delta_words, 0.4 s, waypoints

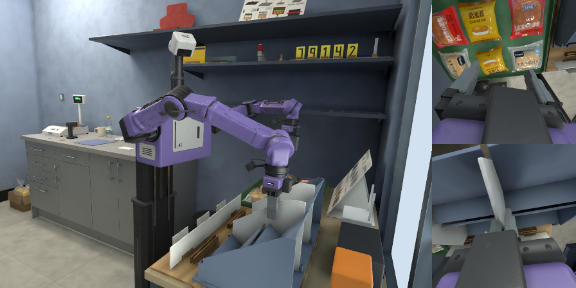R 183 340 754, 0 100 0, -48 0 -88, 8. L 375 247 1317, -1 100 1, -74 0 -67, 94. Base. Camera 1359, 1 17 98, 100 -3 0

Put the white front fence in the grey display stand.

R away 1 tipaway 0 open 16 L right 0 tipaway 0 B500500500
